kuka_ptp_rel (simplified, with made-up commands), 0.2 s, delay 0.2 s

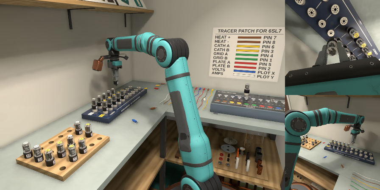R joints 49 16 78 0 85 -93, 559 -579 170, 0 0 -100, -69 72 0, 28. Base. Camera 227 745 514, 11 -94 -33, -99 -11 -2

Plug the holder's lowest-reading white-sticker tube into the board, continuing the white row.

PTP_REL {A1 0.06, A2 0.35, A3 1.78, A4 0.00, A5 -2.14, A6 -0.07}
GRIP(0.0)
